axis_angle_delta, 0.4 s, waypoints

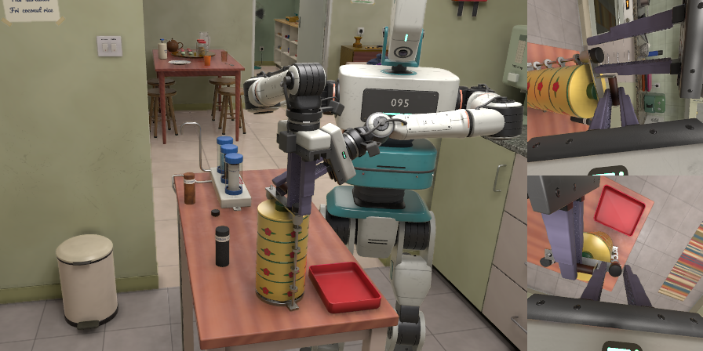R 595 -259 253, 0 0 -100, 85 53 0, 36. L 528 -300 267, 41 -81 -43, 20 -38 90, 15. Base. Camera 1557 -257 682, -93 -7 -36, -9 100 3

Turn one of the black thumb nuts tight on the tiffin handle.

right position: 0.0 0.0 0.0; rotation: -0.02 0.01 -1.00 8.2; gripper: 1.9
left position: 0.0 0.0 0.0; rotation: -0.39 -0.84 -0.36 0.3; gripper: 1.0
base: 0.0 0.0 0.0
